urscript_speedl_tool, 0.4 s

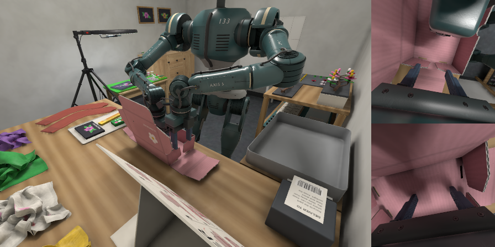R -120 435 598, -1 100 -1, -74 0 68, 80. L -20 373 506, -1 100 0, 69 0 72, 62. Base. Camera 450, -1 51 86, 100 2 0

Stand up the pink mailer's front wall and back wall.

speedl(in_tool([0.000, 0.000, 0.000, 0.00, 0.00, 0.00]), a=5) # right
rq_move(69) # right
speedl(in_tool([0.000, -0.003, 0.003, 0.02, -0.01, 0.00]), a=5) # left
rq_move(129) # left
set_base([0.000, 0.000, 0.000])
